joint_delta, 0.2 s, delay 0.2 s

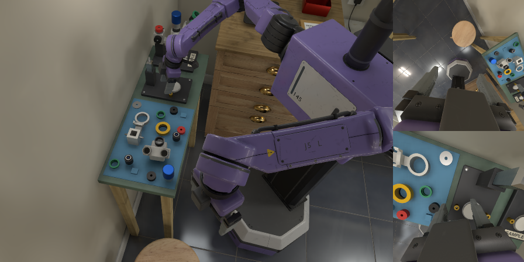R joints 110 112 53 123 -91 -83 56, 358 -489 83, 19 -10 -98, -26 -96 5, 56. L joints 144 -1 24 63 18 -101 53, 576 113 405, 0 0 -100, 0 -100 0, 94. Torso joints 788. Camera 749 259 1012, -34 -44 -83, -85 53 6

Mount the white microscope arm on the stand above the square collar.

R520285469400609533359500 L500500500500500499500500
